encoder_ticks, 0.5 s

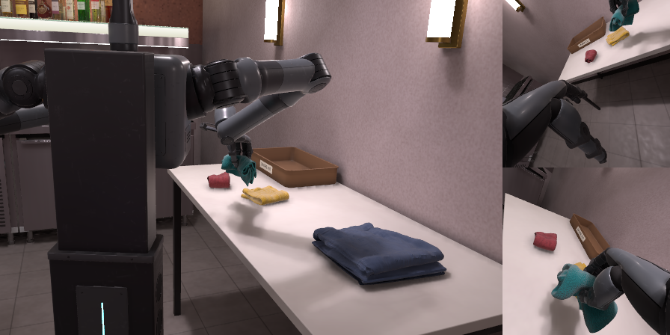R joints 79 74 -107 119 28 -64 115, 585 -253 976, 13 -6 -99, 90 -42 14, 18, tips 12 31 123, 25 63 124, 6 67 124, -14 64 121. L joints 5 65 -18 131 55 -62 13, 487 222 992, 1 1 -100, -82 57 0, 96, tips 17 13 122, 29 -106 123, 6 -107 125, -18 -107 121. Torso joints 728. Base. Camera -999 -282 1367, 97 -1 -25, 0 -100 4
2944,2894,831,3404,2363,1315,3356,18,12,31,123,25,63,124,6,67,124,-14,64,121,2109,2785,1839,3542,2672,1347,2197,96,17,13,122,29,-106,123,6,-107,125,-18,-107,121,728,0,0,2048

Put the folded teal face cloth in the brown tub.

2944,2892,832,3408,2363,1308,3359,3,18,49,117,24,53,122,6,62,122,-14,60,120,2102,2789,1845,3547,2673,1349,2197,96,17,13,122,30,-106,123,6,-106,125,-18,-106,121,728,101,12,2204
